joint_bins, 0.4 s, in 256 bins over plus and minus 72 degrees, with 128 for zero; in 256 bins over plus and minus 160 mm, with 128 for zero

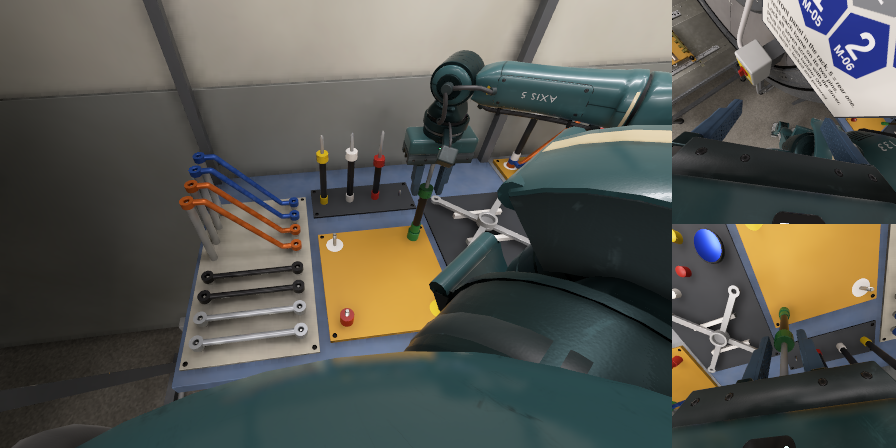R joints 97 100 -105 113 -94 84 -127, 311 -490 156, 0 0 -100, 63 77 0, 36. L joints 77 129 7 126 151 -110 41, 107 322 525, 54 -2 -84, 9 -99 8, 110. Torso joints 490. Base. Head -42 48. Camera 88 -53 560, 50 -45 -74, -67 -74 0

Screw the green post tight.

128 128 128 128 128 128 128 0 128 128 128 128 128 128 128 255 128 128 128 128 128 128
